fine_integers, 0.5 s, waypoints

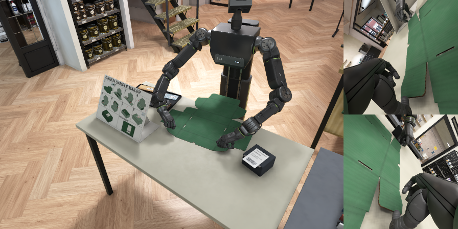R 603 -180 25, 20 11 -97, 32 93 18, 24, tips 12 13 92, 14 63 91, 5 36 63, -9 34 56, -18 33 50. L 611 172 26, 22 -8 -97, -45 88 -17, 25, tips 11 -12 92, 13 -63 91, 5 -37 62, -8 -34 56, -18 -33 50. Base. Camera 1547 428 1023, -67 -41 -62, -50 87 -5
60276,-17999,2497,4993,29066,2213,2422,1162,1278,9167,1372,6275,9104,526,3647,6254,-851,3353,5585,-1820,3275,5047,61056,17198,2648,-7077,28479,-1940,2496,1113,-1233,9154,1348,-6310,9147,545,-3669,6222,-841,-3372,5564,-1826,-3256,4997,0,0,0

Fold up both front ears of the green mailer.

60357,-15629,6454,5042,28836,3273,2398,1445,1422,8872,1272,6675,9104,526,3721,6208,-883,3357,5546,-1732,3284,4964,61116,14795,6591,-7188,28264,-3029,2363,1487,-1532,8941,1348,-6610,9147,462,-3674,6212,-848,-3385,5605,-1810,-3260,5030,10,2,1
